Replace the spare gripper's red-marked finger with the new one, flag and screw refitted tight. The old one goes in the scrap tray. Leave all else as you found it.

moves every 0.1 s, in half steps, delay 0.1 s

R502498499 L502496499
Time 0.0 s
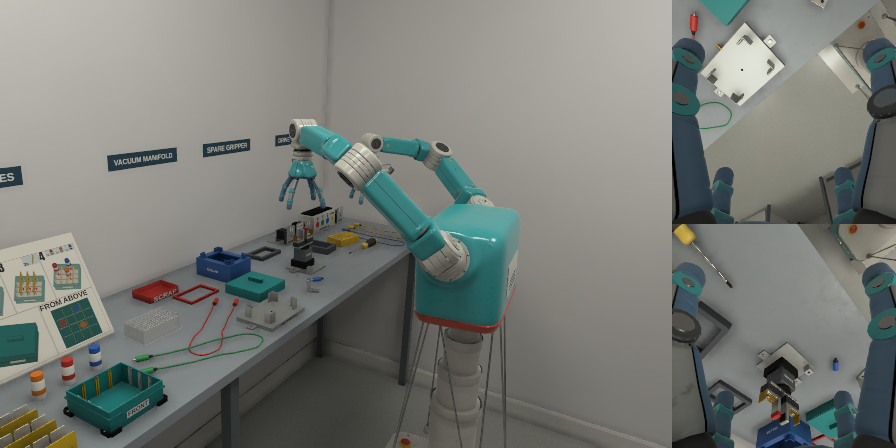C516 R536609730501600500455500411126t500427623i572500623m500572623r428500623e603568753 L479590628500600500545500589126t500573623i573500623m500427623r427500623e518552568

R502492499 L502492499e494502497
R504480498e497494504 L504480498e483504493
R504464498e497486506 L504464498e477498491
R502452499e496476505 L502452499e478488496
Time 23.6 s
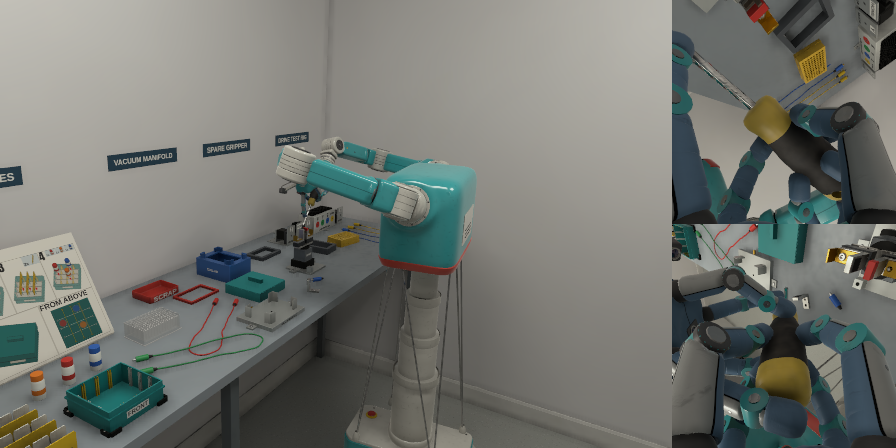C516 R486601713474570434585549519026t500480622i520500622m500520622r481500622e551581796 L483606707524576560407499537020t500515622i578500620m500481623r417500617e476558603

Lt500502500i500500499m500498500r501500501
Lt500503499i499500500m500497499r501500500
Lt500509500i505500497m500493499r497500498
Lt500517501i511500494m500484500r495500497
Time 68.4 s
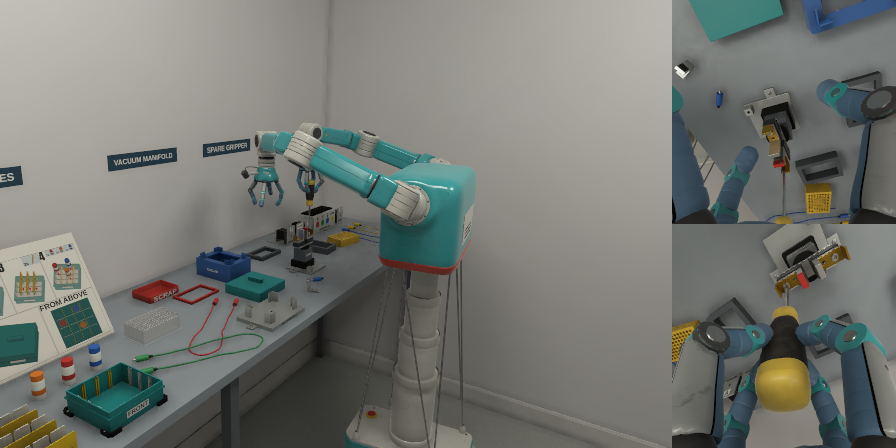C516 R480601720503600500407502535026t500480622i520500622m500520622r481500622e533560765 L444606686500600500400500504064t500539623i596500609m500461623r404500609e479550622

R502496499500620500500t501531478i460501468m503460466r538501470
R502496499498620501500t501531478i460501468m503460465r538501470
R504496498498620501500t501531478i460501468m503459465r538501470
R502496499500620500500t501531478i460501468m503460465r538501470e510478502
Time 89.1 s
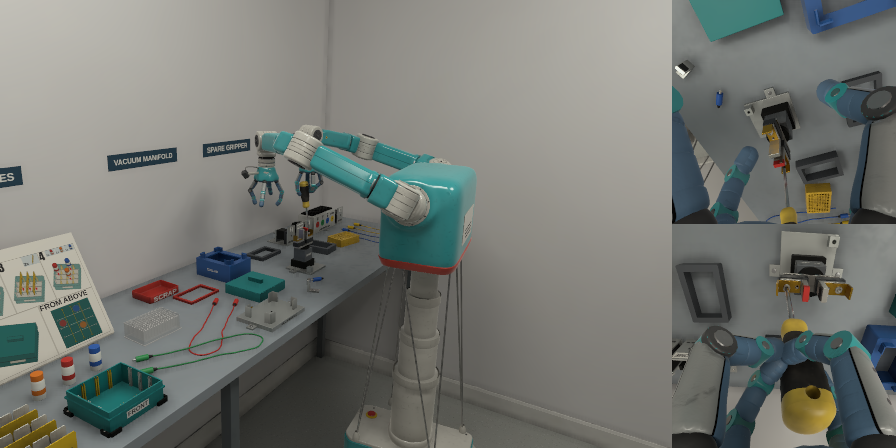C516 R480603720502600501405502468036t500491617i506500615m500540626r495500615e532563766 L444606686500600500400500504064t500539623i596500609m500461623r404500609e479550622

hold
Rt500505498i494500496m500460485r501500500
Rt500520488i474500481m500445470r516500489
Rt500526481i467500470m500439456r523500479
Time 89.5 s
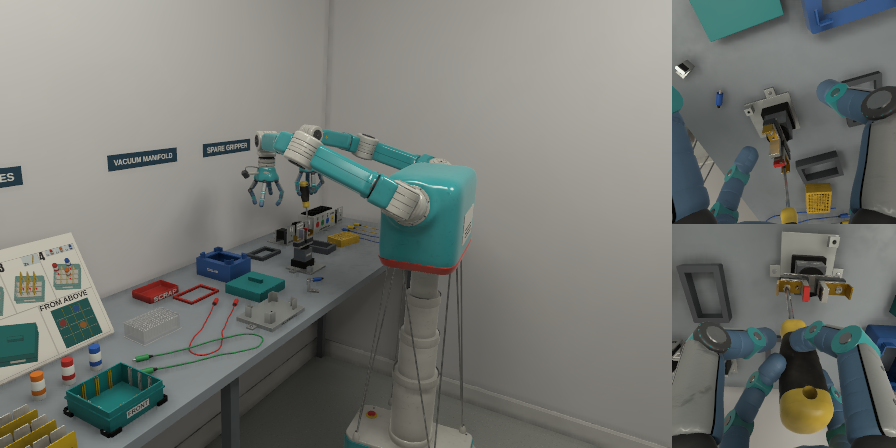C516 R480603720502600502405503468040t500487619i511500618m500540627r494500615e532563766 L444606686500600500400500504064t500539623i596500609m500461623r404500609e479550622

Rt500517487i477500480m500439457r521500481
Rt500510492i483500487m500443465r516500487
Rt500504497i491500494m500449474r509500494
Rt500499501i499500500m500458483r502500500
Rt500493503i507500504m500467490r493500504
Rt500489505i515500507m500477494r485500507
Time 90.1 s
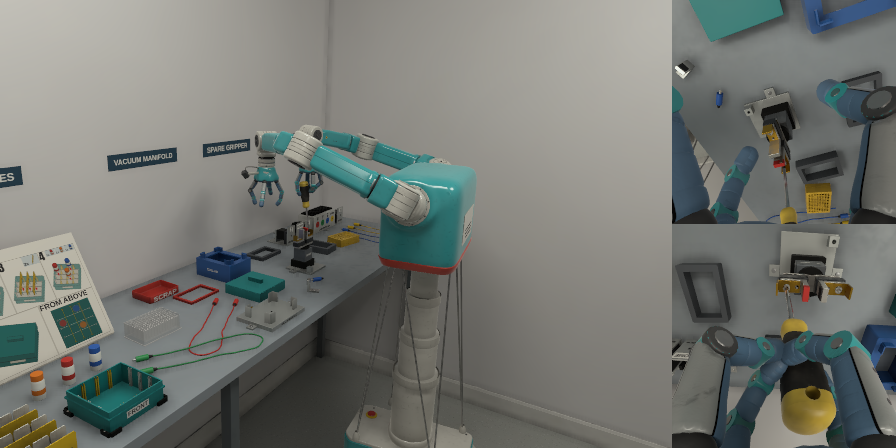C516 R480603720502600501405502468035t500491616i505500615m500540626r495500615e532563766 L444606686500600500400500504064t500539623i596500609m500461623r404500609e479550622

Ri513500506r486500507
Rt500505498i494500497m500460486r500500501
Rt500520488i473500481m500445470r516500489
Rt500526481i466500470m500439457r524500480
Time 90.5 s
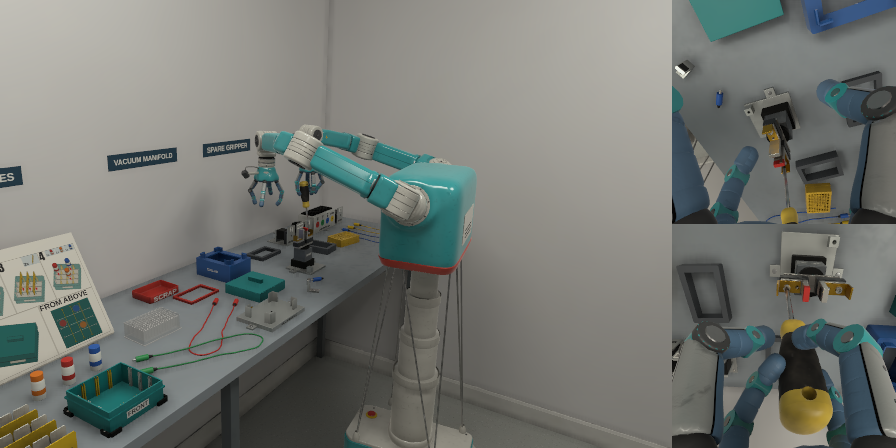C516 R480603720502600502405503468044t500483620i516500620m500540627r493500615e532563766 L444606686500600500400500504064t500539623i596500609m500461623r404500609e479550622

Rt500517487i477500480m500439457
Rt500510493i483500487m500443465r517500487
Rt500504497i490500494m500449475r510500494
Rt500499500i498500499m500458483r502500499
Rt500493503i507500504m500467490r493500504
Rt500489505i515500507m500477495r486500507
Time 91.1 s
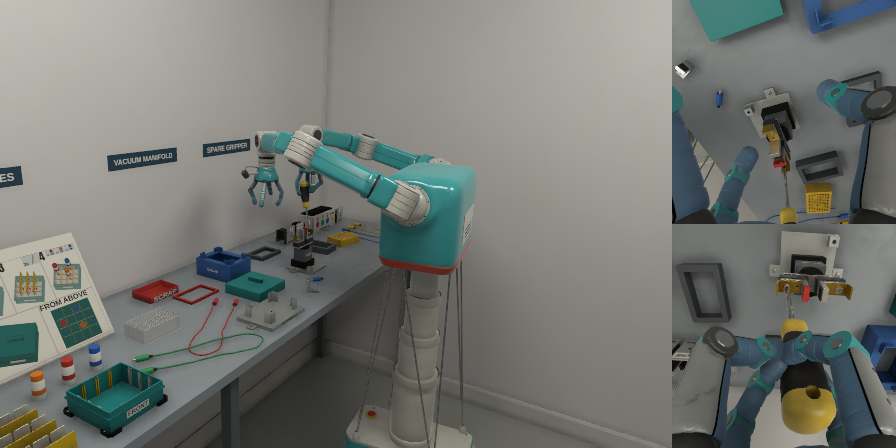C516 R480603720502600502405502468035t500491617i505500615m500540626r495500615e532563766 L444606686500600500400500504064t500539623i596500609m500461623r404500609e479550622

Ri513500506
Rt500505498i494500496m500460485r501500500
Rt500520488i473500481m500445470r516500489
Rt500526481i466500470m500439456r524500479
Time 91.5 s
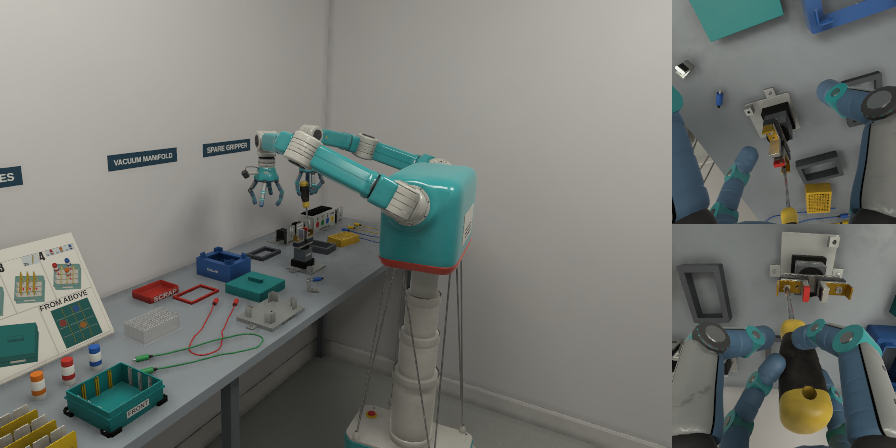C516 R480602720502600502405503468044t500483620i515500620m500540627r493500616e532563766 L444606686500600500400500504064t500539623i596500609m500461623r404500609e479550622

Rt500517487i477500480m500439457r521500481
Rt500510492i483500487m500443465r517500487
Rt500504497i491500494m500449475r509500494
Rt500499501i498500500m500458483r502500500
Rt500493503i507500504m500467490r493500504
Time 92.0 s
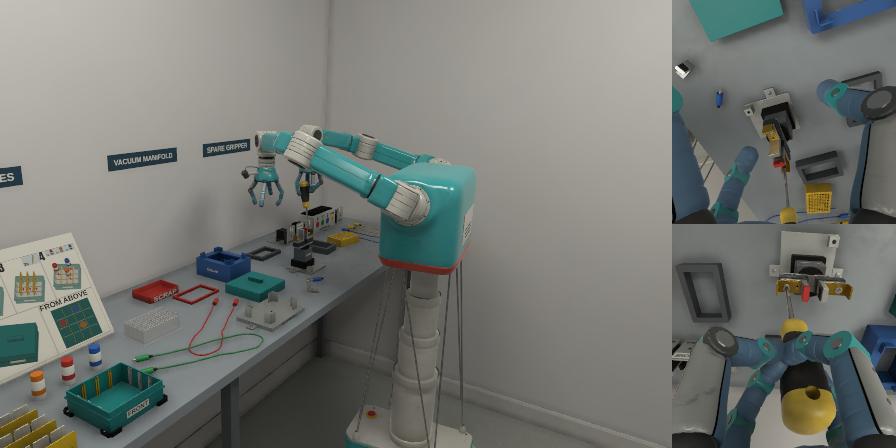C516 R480603720502600501405502468034t500492616i505500615m500540626r495500615e532563766 L444606686500600500400500504064t500539623i596500609m500461623r404500609e479550622

Rt500489505i515500507m500477495r485500508
Ri513500506r486500507
Rt500506497i493500495m500459484r502500499
Rt500521487i472500479m500444468r517500487
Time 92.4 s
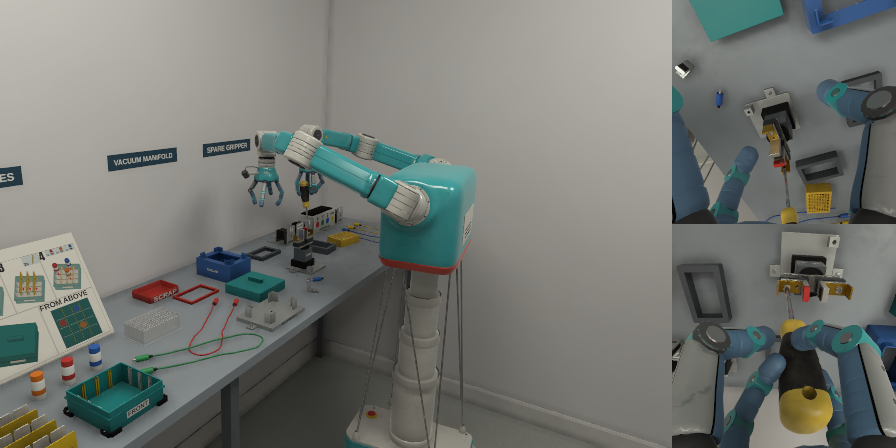C516 R480602720502600502405503468045t500482621i517500621m500540627r493500616e532563766 L444606686500600500400500504064t500539623i596500609m500461623r404500609e479550622

Rt500526481i467500470m500439456r524500479
Rt500515489i480500483m500440460r520500483
Rt500508495i487500491m500446470r513500490
Rt500502499i494500497m500453479r506500497
Rt500496502i503500502m500462487r498500502
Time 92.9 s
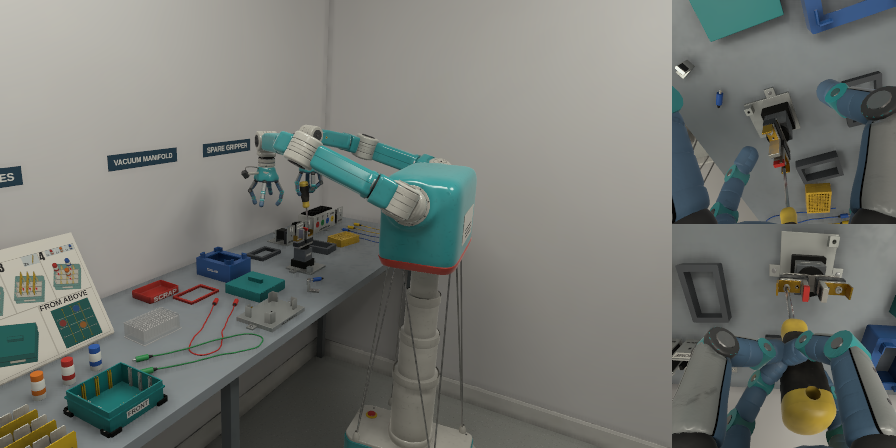C516 R480603720502600502405502468034t500493616i505500615m500540626r495500615e532563766 L444606686500600500400500504064t500539623i596500609m500461623r404500609e479550622

Rt500490504i511500506m500472493r489500506
Rt500489505i514500507m500476495r486500507
Rt500496502i506500503m500470492r492500505
Rt500513493i483500489m500452478r509500495
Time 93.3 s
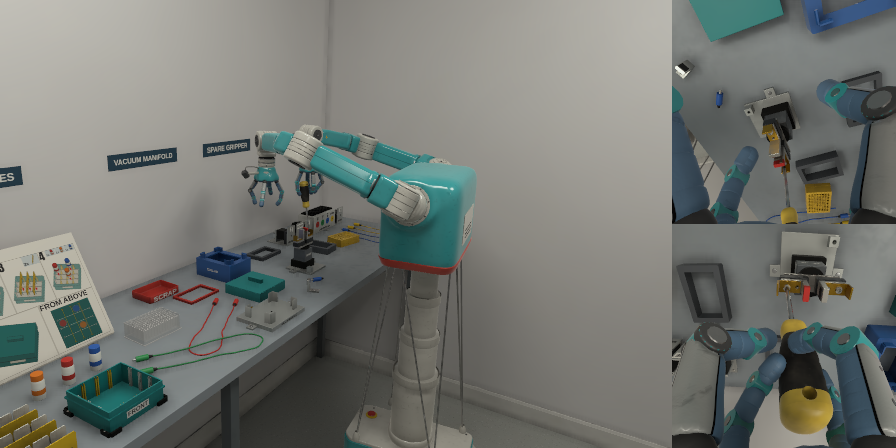C516 R480602720502600502405503468045t500482621i515500621m500540627r493500616e532563766 L444606686500600500400500504064t500539623i596500609m500461623r404500609e479550622

Rt500525482i468500473m500440460r522500482
Rt500523483i471500474m500439456r523500480
Rt500514490i480500483m500440460r520500483
Rt500507495i487500490m500446469r513500490
Rt500502499i494500497m500453479r506500497
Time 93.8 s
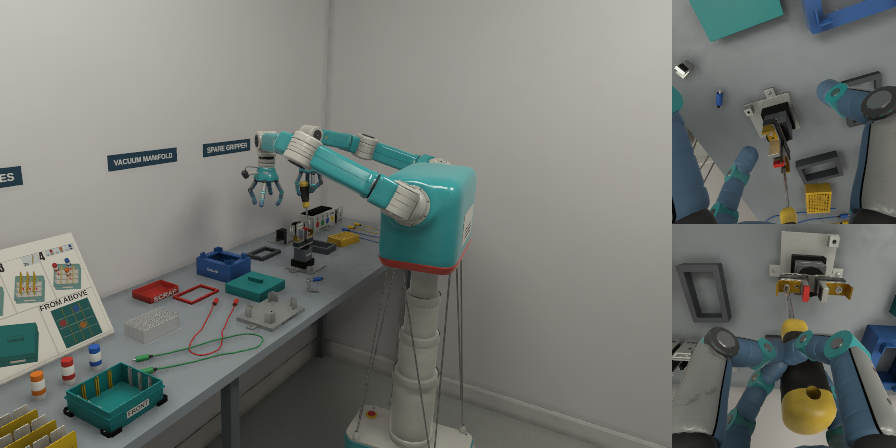C516 R480603720502600502405502468033t500493616i505500615m500540626r495500615e532563766 L444606686500600500400500504064t500539623i596500609m500461623r404500609e479550622

Rt500496502i502500502m500462487r498500502
Rt500490505i511500506m500472493r489500506
Rt500489504i514500506m500476494r486500507
Rt500496501i506500502m500470491r492500504
Rt500513492i484500489m500452478r509500494
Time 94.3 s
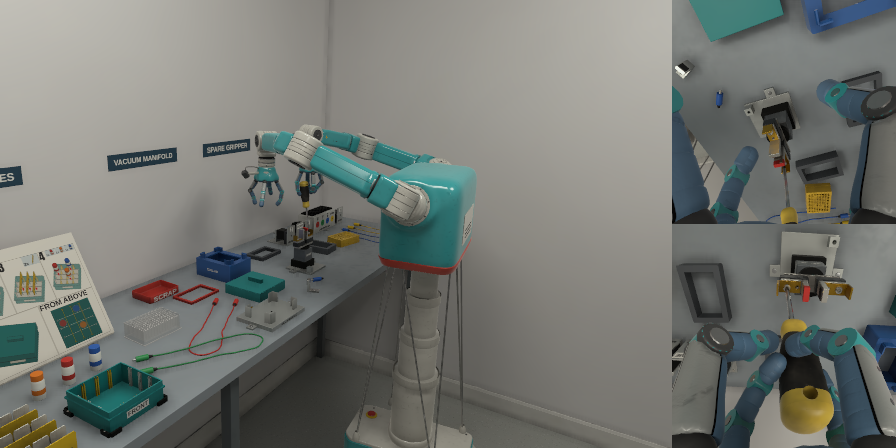C516 R480602720502600502405503468043t500484620i513500620m500540627r493500616e532563766 L444606686500600500400500504064t500539623i596500609m500461623r404500609e479550622

Rt500525483i468500474m500440461r521500482
Rt500522484i471500475m500439456r523500480
Rt500513491i481500485m500440460r520500484
Rt500507495i487500491m500446469r513500490
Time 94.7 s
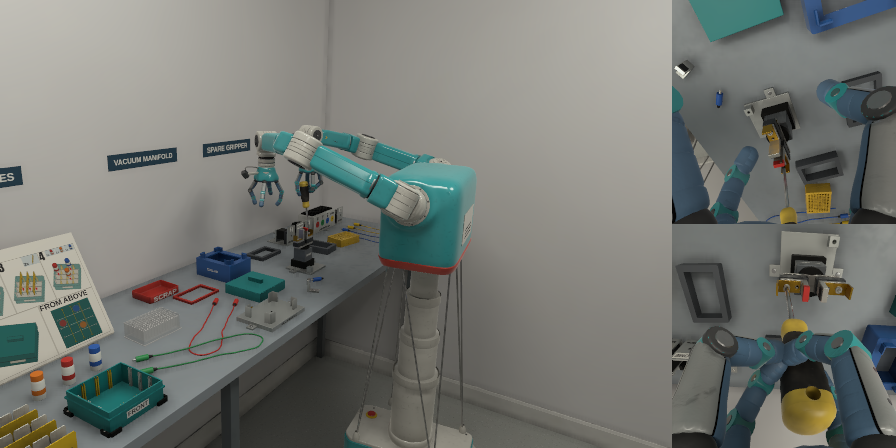C516 R480603720502600502405502468033t500493615i505500614m500539626r495500615e532563766 L444606686500600500400500504064t500539623i596500609m500461623r404500609e479550622

Rt500502499i494500497m500453479r506500497
Rt500496502i503500502m500462486r498500501
Rt500490505i511500506m500472493r489500506
Rt500489505i514500507m500476495r486500507
Rt500495502i507500503m500472492r491500505
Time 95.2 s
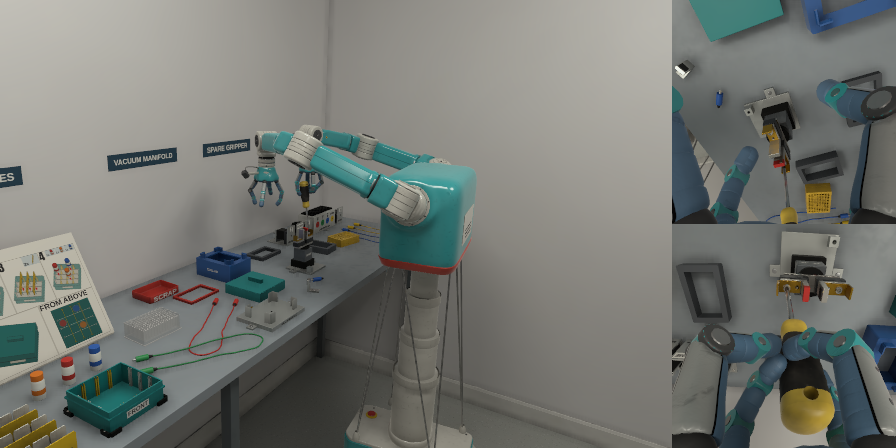C516 R480603720502600502405503468041t500486619i511500618m500540627r493500616e532563766 L444606686500600500400500504064t500539623i596500609m500461623r404500609e479550622

Rt500512494i485500491m500454480r508500496
Rt500525484i469500475m500441463r521500484
Rt500523483i470500474m500439457r523500480
Rt500514489i480500483m500440459r520500483
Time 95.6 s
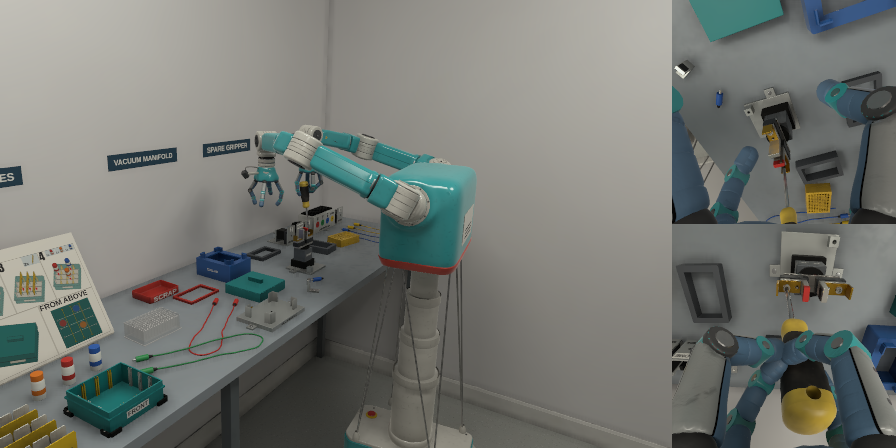C516 R480603720502600502405503468033t500493616i505500615m500540626r495500615e532563765 L444606686500600500400500504064t500539623i596500609m500461623r404500609e479550622

Rt500508494i486500490m500445469r514500490
Rt500502498i493500496m500452478r506500496
Rt500497501i501500501m500461485r498500501
R502496499t500491504i510500505m500471492r490500505 L504496498503500501500
R502492499t500489505i514500507m500476495r486500507 L508496498509500500500
R504486498t500496502i506500503m500470491r492500504 L514496497520502499500
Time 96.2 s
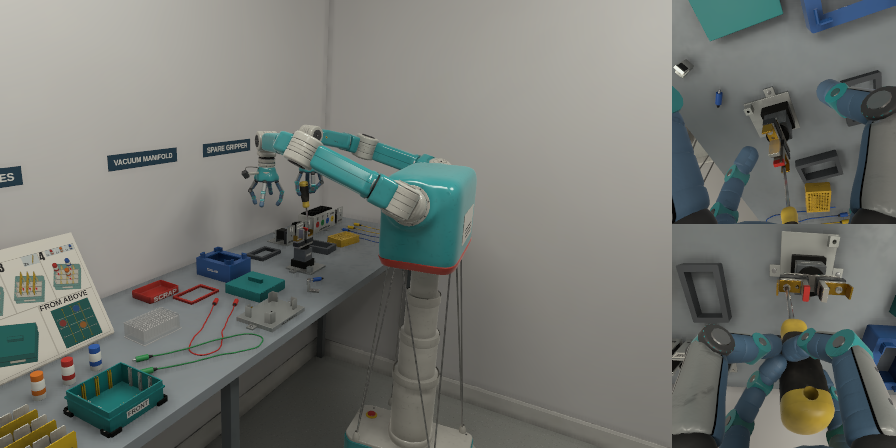C516 R480603720502600501405503468040t500487619i510500618m500540627r493500616e532563766 L444606686500600501400500504064t500539623i596500609m500461623r404500609e479550622

R504476498t500512494i484500490m500452478r509500495 L523494492534502496500
R501462497t500525483i468500473m500440460r523500481 L531492490543504496500
R501448497t500522483i471500474m500439456r525500477 L537492489549504495500
R504458498501512502500t500513490i481500484m500440460r521500483 L538492491551504494500
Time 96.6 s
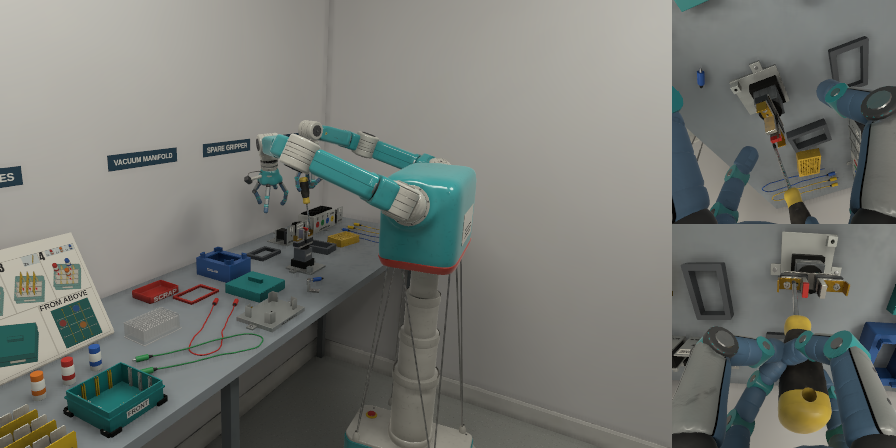C516 R480597720502600502405503468033t500493616i505500614m500540627r494500615e532561765 L449605685503596527400501507064t500539623i596500609m500461623r404500609e478551607

R503470501500538500500t500507495i488500491m500446469r514500490e510468493 L535494493551504494500e507528406
R500480500500562500500t500501499i495500497m500453478r506500496e512462493 L535494493551504494500e512532410
R502488499500578500500t500496502i503500502m500462486r498500502e509474495 L538492491551504494500
R502494499500584500500t500490505i512500506m500473492r489500506e505484497 L538494491552504495500
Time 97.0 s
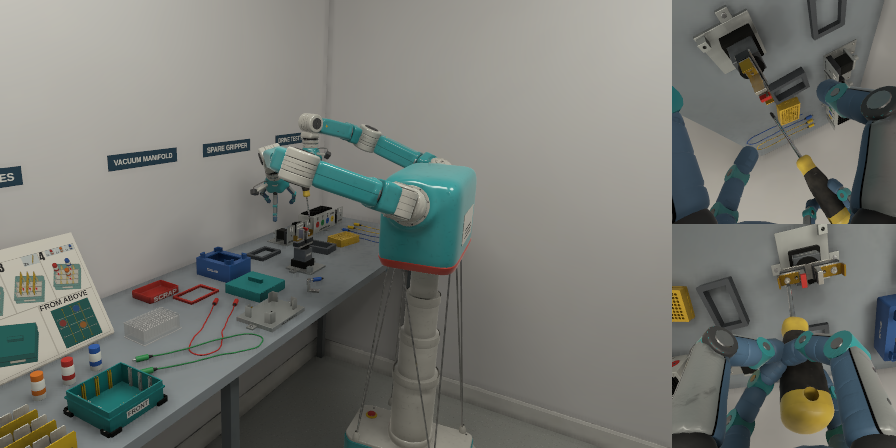C516 R480592720503600501400503501035t500492616i505500615m500540627r495500615e534554763 L457604684509579561401503510064t500539623i596500609m500461623r404500609e479557586

R501498502500586500500t500489505i515500507m500477494r486500507 L537496494552506495500
R498496501500586500500t500496502i506500503m500470491r495500503 L536494495553506493500
R500496500501586497500t500513493i483500490m500454479r520500488 L537494494553504493500
R501496497501586497500t500525483i468500474m500445462r539500470 L537496494552504495500
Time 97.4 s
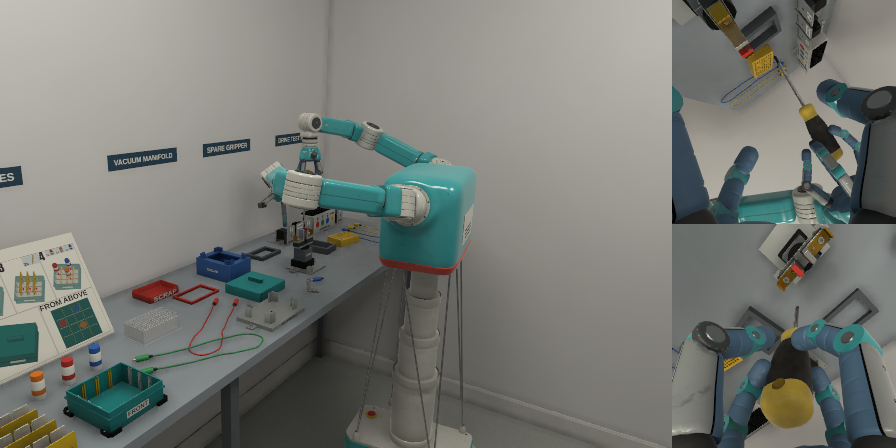C516 R480592720503600499420503561039t500483620i515500620m500535626r478500622e535552762 L465602684514549586401503515064t500539623i596500609m500461623r404500609e482569571

R499496498501584497500t500522483i470500474m500444458r541500466 L538496496552506495500
R498496501501584497500t500513491i483500486m500445462r537500470 L535496498549506495500
R498496501503586496500t500507496i492500495m500449471r529500480 L529498499543504496500
R498496501503586496500t500501499i499500500m500454479r512500492 L521498500532502497500
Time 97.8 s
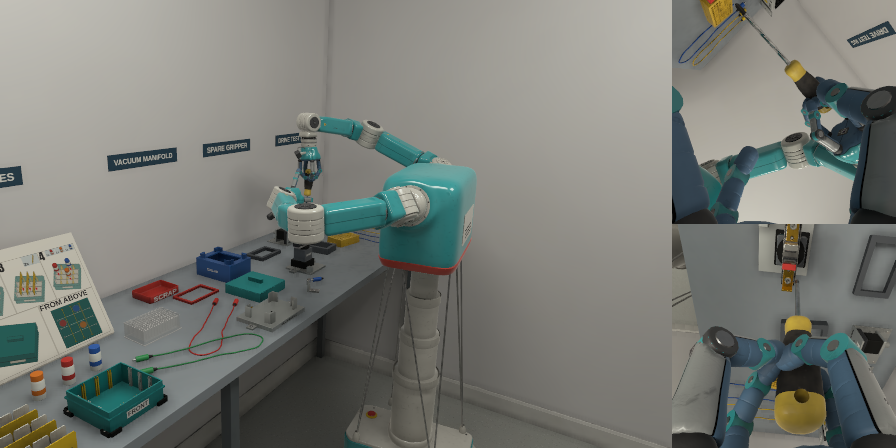C516 R479592720505600498472504596033t500493615i502500612m500539626r492500617e535550761 L472601683518514597402501518064t500539623i596500609m500461623r404500609e486589563

R498496501503586496500t500496502i507500504m500462486r502500499 L516498505
R496496502503586496500t500490505i515500508m500473493r492500504 L511498512504500500500
R496496502503586496500t500489505i517500508m500476494r489500505 L508498523
R496496502503586496500t500496502i508500504m500470492r497500502 L508500532
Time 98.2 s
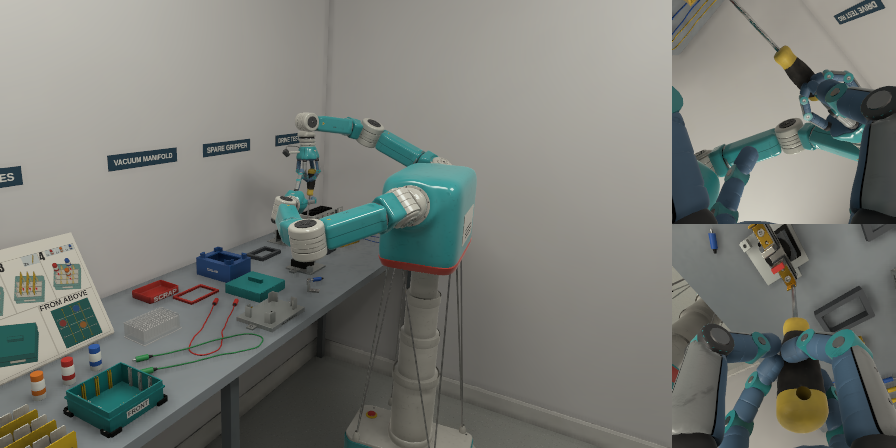C516 R478591721506600496536501593041t500486619i510500618m500539627r488500619e536549760 L475600685519503598402500519064t500539623i596500609m500461623r404500609e487600563

R496496502504584495500t500513493i484500490m500454479r521500488e504486491 L511498546
R497496504504584495500t500525483i468500474m500444462r538500470 L513500554
R497496504504586495500t500522484i470500474m500443458r540500466 L512500557
R497496504503586494500t500512491i483500486m500444461r536500470 L511500551
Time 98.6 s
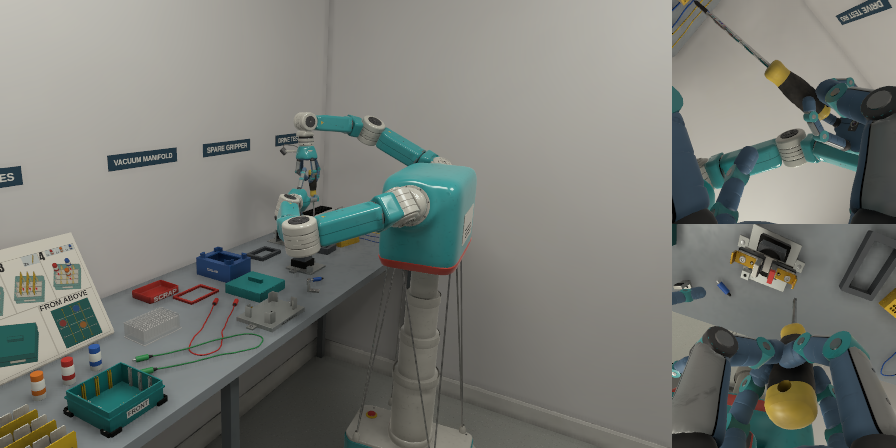C516 R477591721507600495584497554030t500493615i502500613m500536626r483500621e536546758 L477601695519503598402500519064t500539623i596500609m500461623r404500609e483600570

R497496504503586494500t500507495i492500494m500448470r525500481 L510498536
R500498504503582494500t500501499i499500500m500453478r509500494 L508498519
R500496504503578494500t500495503i506500504m500462486r501500500
R499496503504566495500t500489505i514500508m500472492r492500504
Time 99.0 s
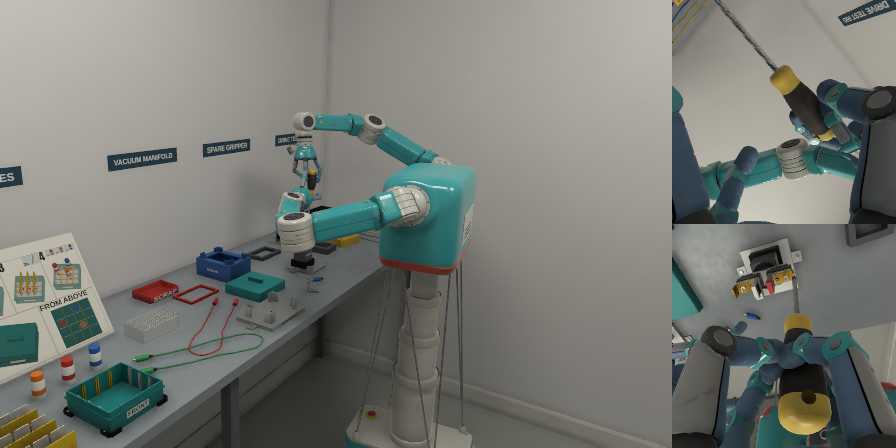C516 R476591722508599493600492495035t500492616i503500613m500540627r494500616e537545757 L478601702519504598402500519064t500539623i596500609m500461623r404500609e479599577

R501496502503546496500t500489505i517500508m500476494r489500505
R502496499501528497500t500496502i507500504m500470492r497500502
Rt500513493i484500490m500454479r521500487 L502496499
Rt500525483i468500474m500444462r538500470
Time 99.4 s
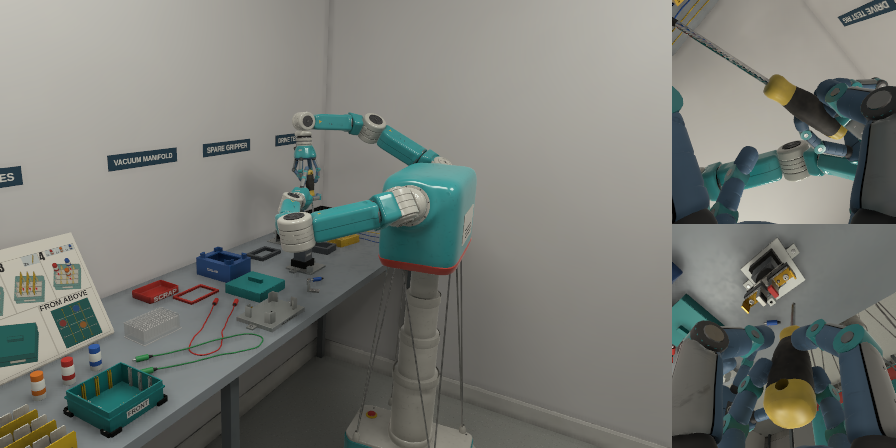C516 R476591723508599492593490464040t500483620i516500620m500536626r480500623e537544757 L478601702519504598402500519064t500539623i596500609m500461623r404500609e479599578

Rt500523484i470500474m500444458r540500466
Rt500512492i484500487m500445461r537500470
Rt500507496i493500495m500449471r528500480
Rt500501499i500500501m500454479r513500491
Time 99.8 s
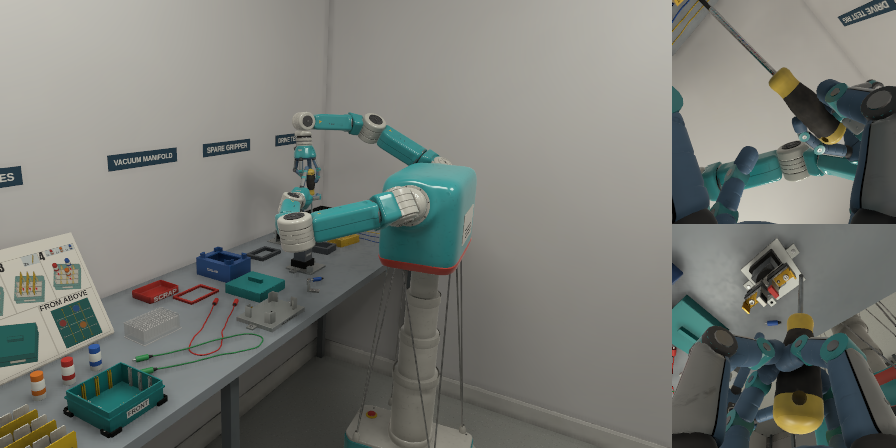C516 R476591723508599492593490464033t500493615i501500612m500539626r491500618e537544757 L478601702519504598402500519064t500539623i596500609m500461623r404500609e479599578

Rt500495503i507500505m500462487r504500497
Rt500489505i515500508m500473493r495500502
Rt500489505i517500508m500477494r491500503
Rt500503499i499500499m500461486r508500496
